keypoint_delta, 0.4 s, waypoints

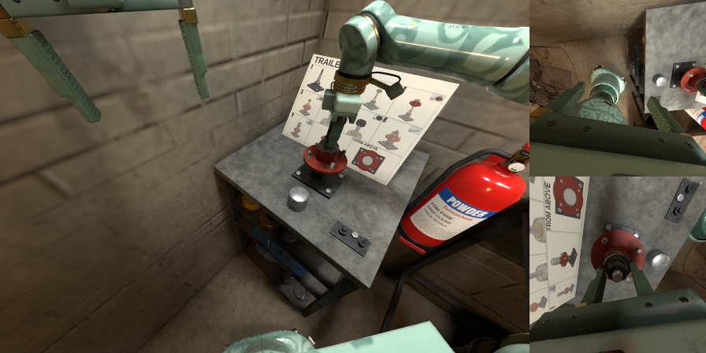R 176 270 390, -1 100 0, -23 0 -97, 43. L -134 87 208, 0 100 2, 89 -1 46, 110. Base. Camera 431, 0 73 68, 100 0 0

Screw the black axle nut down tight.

R500500500452500492548501509 L500500500 B500500500
